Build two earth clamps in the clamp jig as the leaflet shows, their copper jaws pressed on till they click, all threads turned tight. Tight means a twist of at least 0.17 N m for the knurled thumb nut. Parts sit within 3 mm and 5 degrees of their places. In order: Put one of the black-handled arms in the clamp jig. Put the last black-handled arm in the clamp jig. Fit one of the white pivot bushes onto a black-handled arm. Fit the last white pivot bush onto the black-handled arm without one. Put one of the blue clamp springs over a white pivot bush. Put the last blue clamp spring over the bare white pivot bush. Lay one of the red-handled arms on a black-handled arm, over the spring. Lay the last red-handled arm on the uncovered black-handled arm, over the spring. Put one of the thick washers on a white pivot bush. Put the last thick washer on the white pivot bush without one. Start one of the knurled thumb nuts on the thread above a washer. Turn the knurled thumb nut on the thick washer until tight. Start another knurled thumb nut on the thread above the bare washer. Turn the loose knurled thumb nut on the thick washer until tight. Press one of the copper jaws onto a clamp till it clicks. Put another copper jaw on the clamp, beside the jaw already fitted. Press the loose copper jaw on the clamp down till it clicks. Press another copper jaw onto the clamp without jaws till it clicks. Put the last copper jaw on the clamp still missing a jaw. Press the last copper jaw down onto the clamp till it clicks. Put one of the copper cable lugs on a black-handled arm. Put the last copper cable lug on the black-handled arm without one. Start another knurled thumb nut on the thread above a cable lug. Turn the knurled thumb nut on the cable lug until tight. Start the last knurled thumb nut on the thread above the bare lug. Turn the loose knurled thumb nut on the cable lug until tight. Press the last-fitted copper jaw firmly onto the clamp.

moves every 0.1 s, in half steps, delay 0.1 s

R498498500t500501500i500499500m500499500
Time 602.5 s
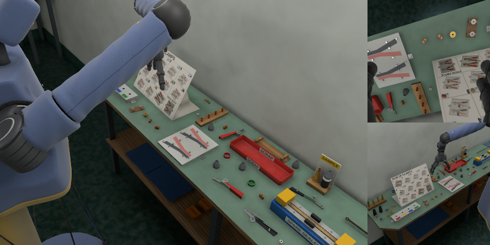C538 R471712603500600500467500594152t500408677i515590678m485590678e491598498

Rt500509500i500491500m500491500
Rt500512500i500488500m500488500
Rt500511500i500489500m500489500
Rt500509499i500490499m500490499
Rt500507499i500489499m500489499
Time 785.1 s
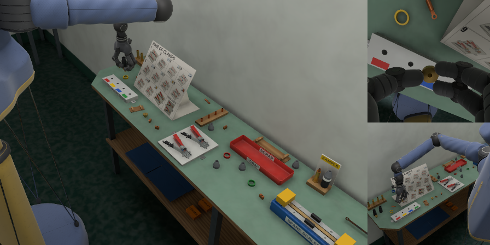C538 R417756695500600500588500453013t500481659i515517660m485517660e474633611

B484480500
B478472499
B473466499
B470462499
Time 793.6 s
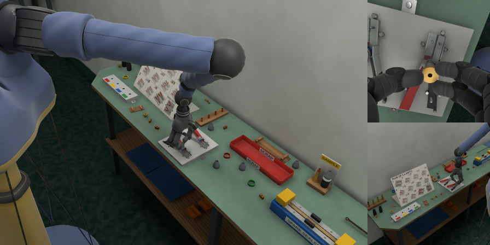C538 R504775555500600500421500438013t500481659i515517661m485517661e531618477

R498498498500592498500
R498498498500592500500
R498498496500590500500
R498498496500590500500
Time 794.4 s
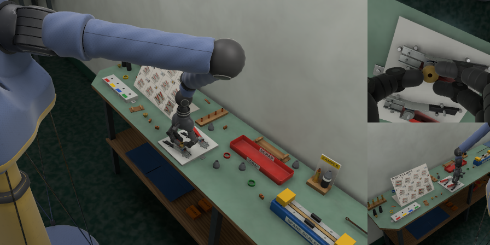C538 R504775555500600500421500561013t500481659i515517661m485517661e531618476

R496498498500592498500
R496498498500590498500
R496498498500592500500
R496498498500592500500
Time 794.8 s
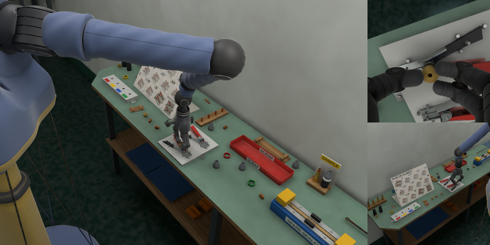C538 R503775554500600499488501599013t500481659i515517661m485517661e531618476

R496498498500592500500
R496498498502592500500
R496498498502592500500
R496498500500592500500
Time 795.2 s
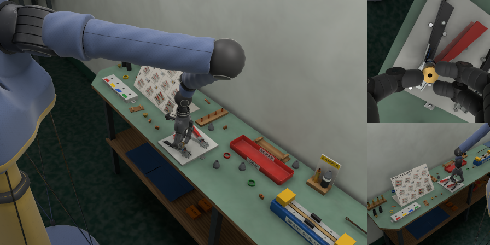C538 R503775554499600500548500588013t500481659i515517661m485517661e531618476

R496498500500584500500
R496498500500570500500
R498500500500546500500t500503498i500497499m500497499
R498500498500520500500t500499500i500499500m500499500
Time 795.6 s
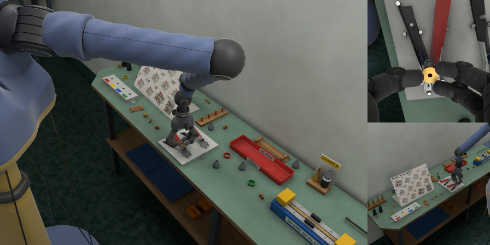C538 R503775555499600500592501539013t500481659i515517661m485517661e531618476

Rt500498500i500502500m500502500
R498498498500498500500t500497500i500503500m500503500
R498498498500484500500
R498496498500464498500i500502500m500502500
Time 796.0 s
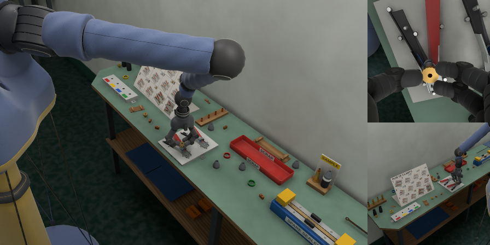C538 R503776555499600500593501536017t500479659i515519661m485519661e531618476

R498496498500440498500
R498498498500420500500
R500498498500410500500
R500496498500406500500
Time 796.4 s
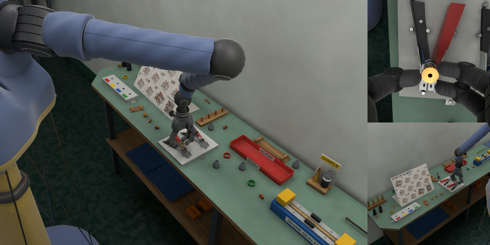C538 R503776554500600500571500571019t500478658i515520661m485520661e531618476

R500496500500406500500
R498496500500406500500
R498498498500406500500
R500498498500406500500
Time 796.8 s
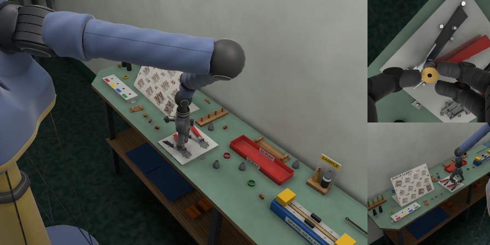C538 R503776555500600500497500600019t500478658i515520661m485520661e531618476

R500496500500404500500
R498496500500406500500
R498498500500406500500e502502504
R498498500500406500500
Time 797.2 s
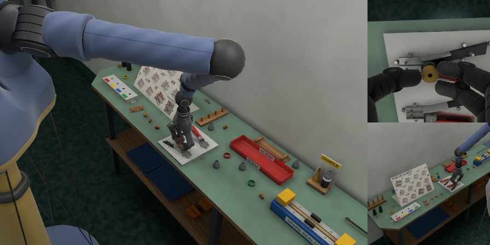C538 R504776555499600500438500578019t500478658i515520661m485520661e530618476

R498496500500406498500
R496496498500406498500
R498496500500406500500
R498498500500406500500
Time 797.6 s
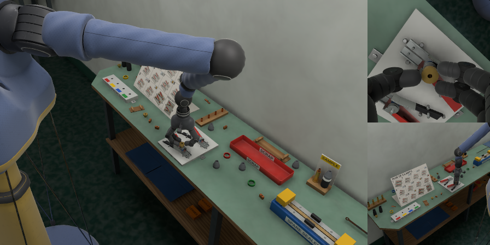C538 R504776555500600500400500508019t500478658i515520661m485520661e531618476

R498498500500406500500
R496496500500406500500
R496496500500406500500
R498496500500406500500e502500502
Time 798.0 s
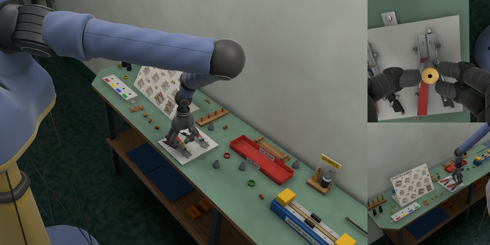C538 R504776555500600500420500439019t500478658i515520661m485520661e531619476

R498498500500406500500
R496498500500406500500
R496498498500406500500
R496496498500406500500
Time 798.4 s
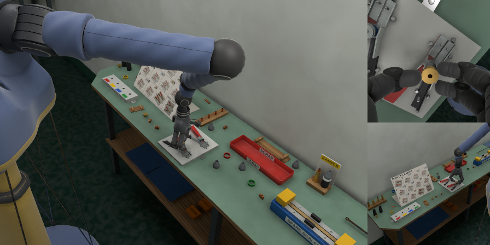C538 R503776555500600500472500404019t500478658i515520661m485520661e531619477

R496496498500406500500
R496496498502406500500
R498496498502406500500
R498496498500406500500
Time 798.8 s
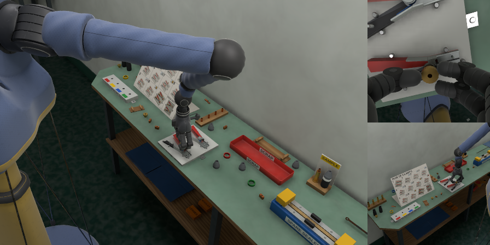C538 R503776555500600500551501414019t500478658i515520661m485520661e531618476

R498498498500406500500
R496498498500404500500t500502500i500498499m500498499
R496496498500416498500t500506500i500494499m500494499
R498496498500434500500
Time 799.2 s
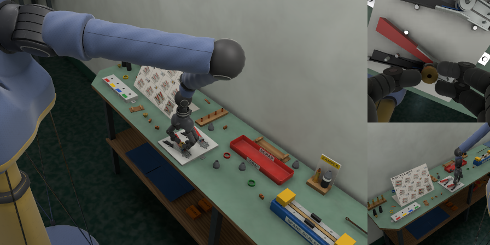C538 R503776555500600500595500469018t500479658i515520660m485519660e531618476

R498498498500458500500i500495500m500495500
R498498498500482500500t500500499i500500499m500499499
Rt500502498i500498498m500497498
Rt500505496i500496497m500495497
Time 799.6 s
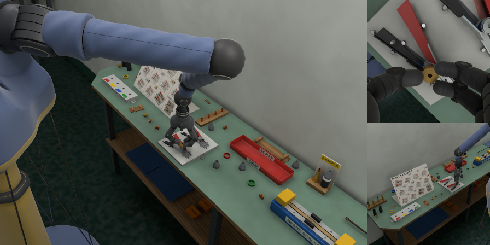C538 R503775555500600500600500495013t500481659i515517661m485517661e531618476

R498498498
Rt500506497i500495498
hold
R498498498500514500500t500505498i500496499
R498498498500538500500t500504498m500496498
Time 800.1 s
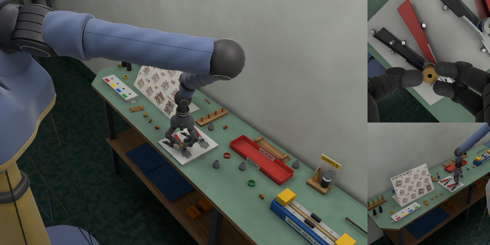C538 R503776555499600500600501490013t500481658i515517660m485517660e531618476

R498498500500562500500
R498498500500582498500t500505498i500496498m500495498
R500498500500592498500t500506497
R500498498502594500500
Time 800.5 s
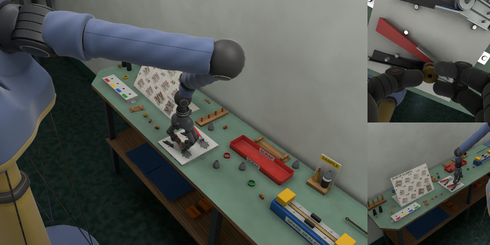C538 R503776555500600500578500437013t500481658i515516660m485517660e531619476

R500498498502594500500
R498498498500596500500
R498498500500596500500
R498498498500594500500
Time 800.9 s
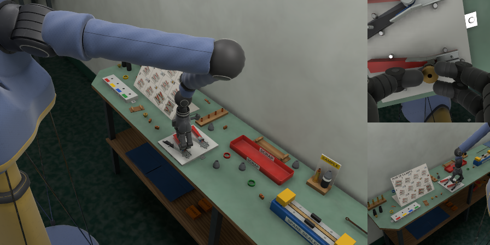C538 R503776555500600500525500403013t500481658i515517660m485517660e530618476

R498498498500594500500
R498498498500594498500
R498498498500594498500
R498498498500596500500
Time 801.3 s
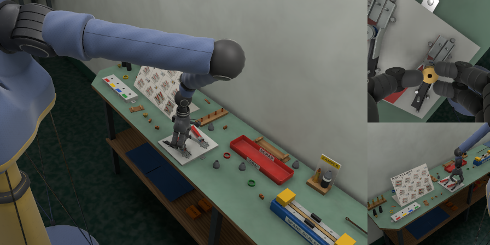C538 R504776555501600500446500416013t500481658i515516660m485517660e530619476

R498498498500596500500
R498498498500594500500
R498498498500594500500
R496498496500594498500
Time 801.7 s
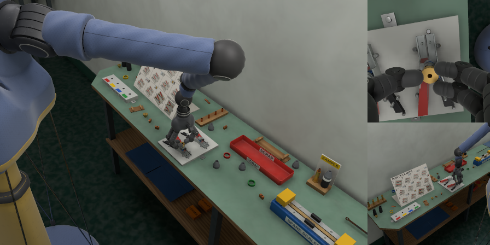C538 R504776555500600500407500464013t500481658i515516660m485517660e530619476

R496498498500596498500
R496498498502596500500
R496498498502594500500
R498498496500594500500
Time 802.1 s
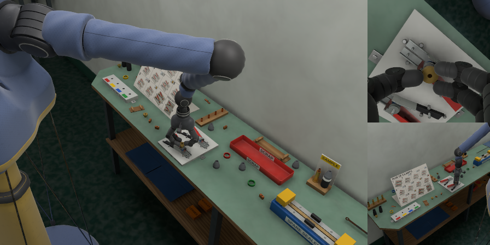C538 R504776555500600500410500544013t500481658i515516660m485517660e530619476

R496498498500594500500
R496498498500596500500
R496498498500594500500
R496498498500594500500
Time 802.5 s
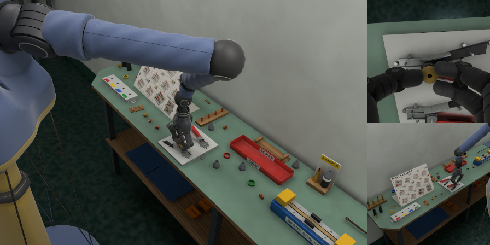C538 R503776555500600500463500593013t500481658i515516660m485517660e530619476

R496498498500594500500
R498498498500596500500
R498498498500596500500
R498498500500594498500
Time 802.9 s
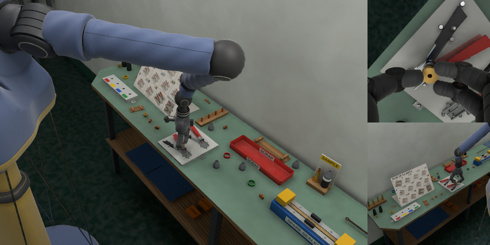C538 R503776554499600500526501597013t500481658i515517660m485517660e530619476

R496498500500594498500
R496498500502594500500
R498498500502584500500
R498498500500566500500t500505498m500495497
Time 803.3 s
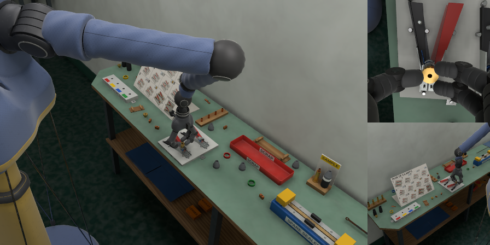C538 R503776555500600500586500550013t500481658i515516660m485517660e530619476

R498498500500540500500t500502499i500498499m500498499
Rt500499500i500501500m500501500
Rt500498500i500502500m500502500
R498498498500498500500t500497500i500503500m500503500
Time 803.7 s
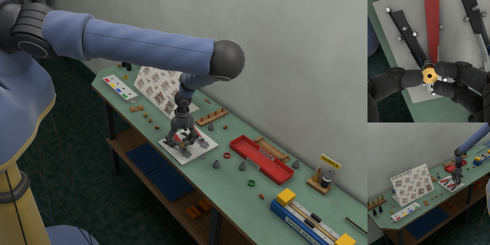C538 R503776555500600500594500534015t500481658i515517660m485518660e530619476

R498498498500482500500
R498498498500460500500t500499500i500502500
R498496498500436500500
R498496498500416500500
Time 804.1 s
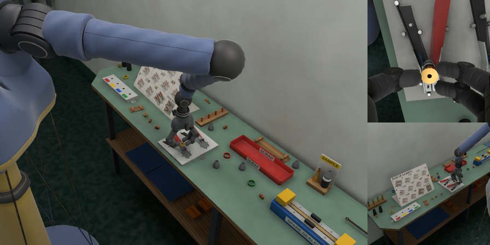C538 R503776555499600500580501560019t500478658i515520660m485520660e530619476

R498496498500408500500
R498498498500406500500
R498498498500406500500
R498498498500406500500
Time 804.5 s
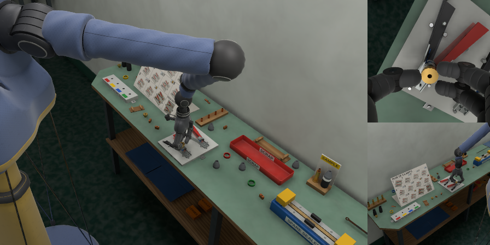C538 R503776555499600500530500595019t500478658i515520660m485520660e530619476

R500496498500404500500
R500496498500406500500
R498496498500406500500
R498498500500406500500
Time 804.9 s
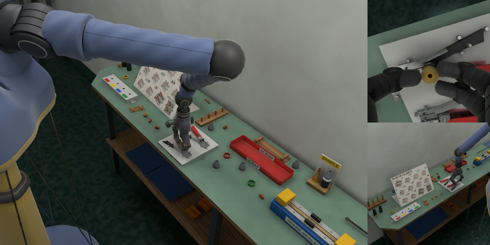C538 R503776554499600500458500591019t500478658i515520660m485520660e530619476

R498498500500406500500
R498496500500406498500
R498496500500406498500
R498498500500406500500
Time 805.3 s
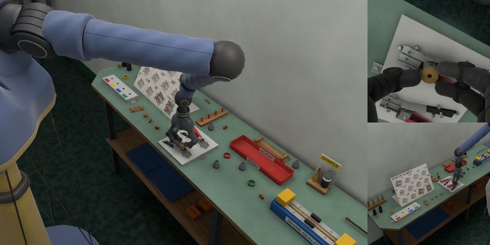C538 R504776555500600500405501532019t500478658i515520660m485520660e530619476

R498498500500406500500
R498496500500406500500
R498496500500406500500
R498496498500404500500
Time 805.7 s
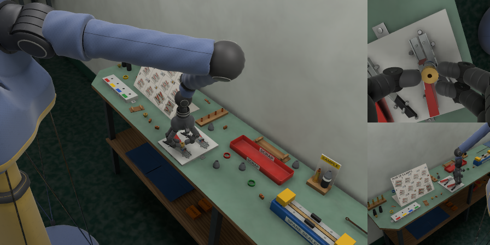C538 R504776555500600500408500460019t500478658i515520660m485520660e530619476

R496498498500406500500
R496498500500406500500
R498496500500406500500
R498496500500406500500
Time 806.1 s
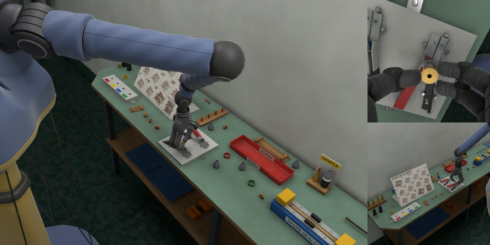C538 R504776555500600500458500409019t500478658i515520660m485520660e530619476

R496498498500406500500
R496498498500406500500
R496496498500406500500
R496496498500406500500
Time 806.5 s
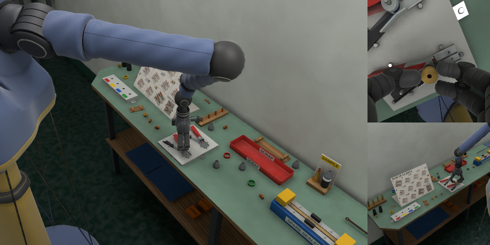C538 R503776555500600500529500404019t500478658i515520660m485520660e530619476

R496496498500406500500
R498498498500406500500
R498498498500406500500
R496496498500406500500t500503500i500497500m500497500
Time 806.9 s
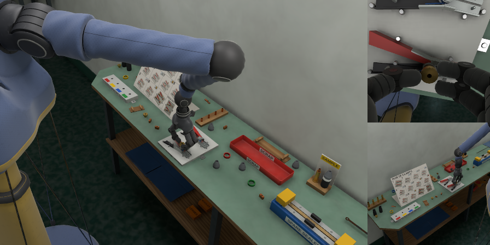C538 R503776555500600500580500440019t500478658i515520660m485520660e530619476

R496496498500420500500t500506500i500495500m500495500
R498496498500438500500i500495500m500495500
R498498498500462500500t500499500i500495500m500494500
Rt500501498i500498498m500498498
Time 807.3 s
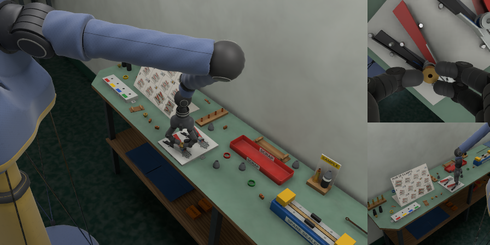C538 R503776555500600500600500493014t500481659i515517661m485517661e530619476

Rt500503497i500497497m500496497
R498498498t500507497i500497497m500496497
hold
Ri500496498
hold
R498498500502518500500i500495498m500494497
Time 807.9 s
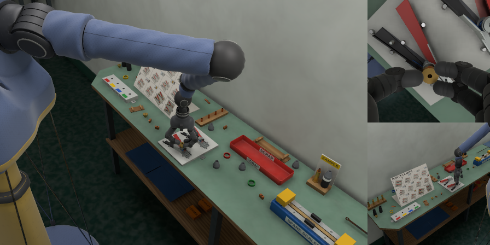C538 R503776555500600500600500494013t500481658i515517660m485517661e530619476

R498498500502542500500
R498498498500566500500
R498498500500584500500
R498498500500594500500
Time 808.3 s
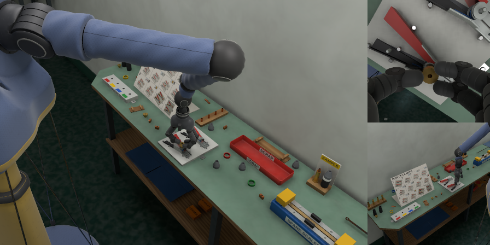C538 R503776555500600500590500457013t500481658i515517660m485517661e530619476

R498498500500594500500
R498498498500594500500
R498498498500596498500
R496498498500594498500
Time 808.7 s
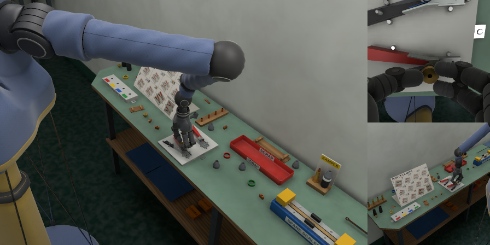C538 R503776555500600500538500408013t500481658i515517660m485517661e530620476

R496498498500594500500
R498498498500594500500
R498498498500594500500
R498498498502596500500
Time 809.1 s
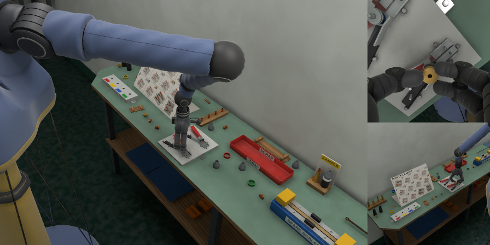C538 R503776555500600500467500405013t500481658i515517660m485517661e530620476

R498498498500594500500
R498498498500594500500
R498498500500594498500
R498498498500596498500
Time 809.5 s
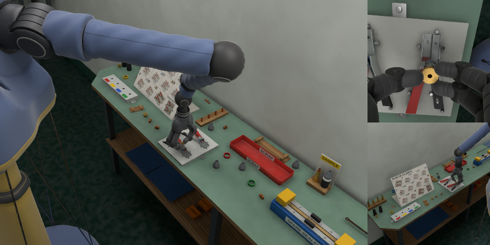C538 R504776555500600500413500451013t500481658i515517660m485517661e530620476

R498498498500596500500
R498498498500594500500
R498498498500594500500
R498498498500594500500
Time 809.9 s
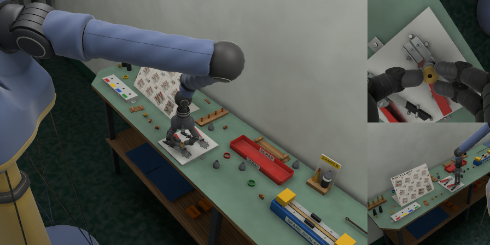C538 R504776555500600499402500522013t500481658i515517660m485517661e530620476

R498498498500594500500
R498498498500594498500
R498498498500596498500
R496498498502596500500
